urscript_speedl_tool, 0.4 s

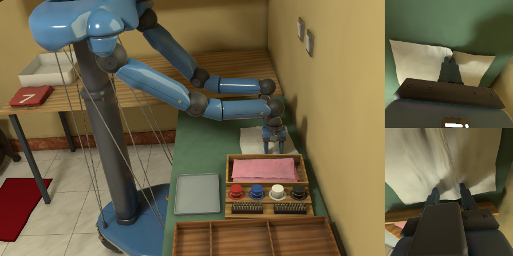R 264 1002 1309, 0 100 0, 100 0 -4, 52. L 265 1005 1498, 0 100 0, 100 0 -5, 2. Base. Camera 1798, -5 54 84, 100 9 0

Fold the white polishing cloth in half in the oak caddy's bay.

speedl(in_tool([0.000, 0.000, 0.012, 0.00, 0.00, 0.00]), a=5) # right
rq_move(115) # right
speedl(in_tool([0.000, 0.000, 0.000, 0.00, 0.00, 0.00]), a=5) # left
rq_move(255) # left
set_base([0.000, 0.000, 0.000])
